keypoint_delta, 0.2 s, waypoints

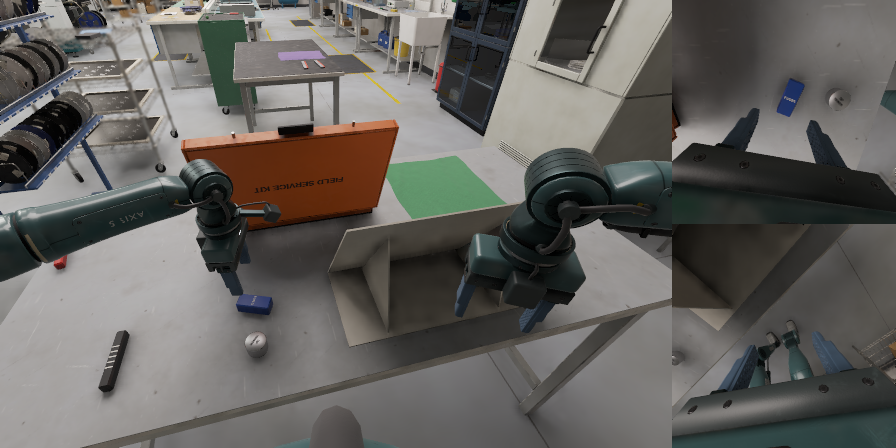R 219 370 245, 1 100 0, 96 -1 -29, 75. L -186 456 393, 4 100 3, 3 3 -100, 67. Base. Head 0 40. Camera 561, 0 64 77, 100 0 0

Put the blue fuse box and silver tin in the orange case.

R501500500499500499499500499 L504509509482498496509502494 B500500500 E499500
